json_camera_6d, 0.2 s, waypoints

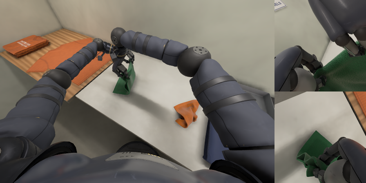R -70 -92 567, 50 56 66, -85 21 48, 2, tips 16 40 123, 19 57 125, 4 57 124, -13 52 122, -28 53 110. L -49 -206 649, 51 45 74, -86 20 47, 3, tips 16 -43 122, 21 -62 126, 4 -61 126, -13 -55 122, -28 -56 109. Base. Head 6 54. Camera 564, 0 -58 -81
{"right": {"position": [-0.070, -0.092, 0.567], "rotation": [-0.132, 0.804, -0.580, -0.854, 0.206, 0.479], "gripper": 0.002, "thumb": [0.016, 0.040, 0.123], "index": [0.019, 0.057, 0.125], "middle": [0.004, 0.057, 0.124], "ring": [-0.013, 0.052, 0.122], "little": [-0.028, 0.053, 0.110]}, "left": {"position": [-0.049, -0.206, 0.649], "rotation": [-0.062, 0.872, -0.485, -0.860, 0.200, 0.469], "gripper": 0.003, "thumb": [0.016, -0.043, 0.122], "index": [0.021, -0.062, 0.126], "middle": [0.004, -0.061, 0.126], "ring": [-0.013, -0.055, 0.122], "little": [-0.028, -0.056, 0.109]}, "base": [0.000, 0.000, 0.000], "head": [0.099, 0.948]}

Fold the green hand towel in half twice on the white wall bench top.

{"right": {"position": [-0.064, -0.102, 0.550], "rotation": [-0.132, 0.801, -0.584, -0.835, 0.227, 0.501], "gripper": 0.000, "thumb": [0.020, 0.072, 0.106], "index": [0.020, 0.038, 0.117], "middle": [0.005, 0.047, 0.120], "ring": [-0.013, 0.052, 0.122], "little": [-0.027, 0.053, 0.110]}, "left": {"position": [-0.043, -0.217, 0.632], "rotation": [-0.058, 0.873, -0.484, -0.842, 0.217, 0.493], "gripper": 0.000, "thumb": [0.017, -0.053, 0.118], "index": [0.021, -0.052, 0.123], "middle": [0.004, -0.056, 0.123], "ring": [-0.013, -0.055, 0.122], "little": [-0.028, -0.056, 0.109]}, "base": [0.000, 0.000, 0.000], "head": [0.098, 0.948]}
